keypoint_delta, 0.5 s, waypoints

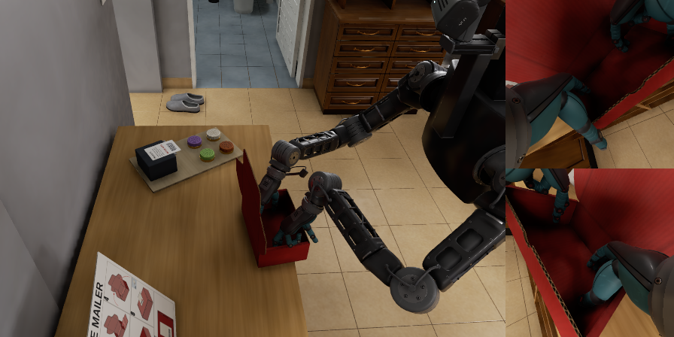R 88 1001 907, 4 100 -7, -71 -2 -70, 66, tips 15 6 124, 24 86 125, 6 88 125, -10 40 66. L 177 964 755, 22 95 -21, 96 -17 21, 96, tips 15 12 123, 24 -104 125, 6 -109 125, -10 -41 67. Base. Camera 1017, 3 66 75, 100 -5 0

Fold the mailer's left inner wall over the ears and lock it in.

R508528506493497487524503520t506518500i500499500m497489501r500500500 L498500499513488497516502499t500500500i500498500m495503500r499498502 B500500500
